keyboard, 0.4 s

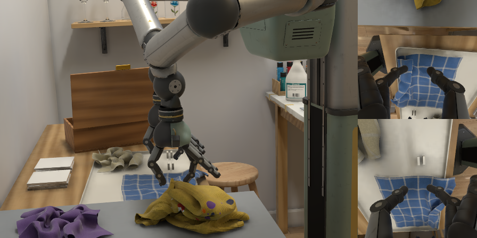R -57 446 1555, -1 100 -1, 100 1 5, 40, tips 0 -29 145, 23 103 129, 0 28 147, -23 101 130. L -31 444 1333, 1 100 0, -100 1 -4, 40, tips 0 30 145, 23 -103 129, 0 -28 147, -23 -101 130. Base. Camera 511, -1 22 98, 100 5 0

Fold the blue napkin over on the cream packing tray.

R> d1 f14 s2 e1 x1 L> a1 f14 s3 k4
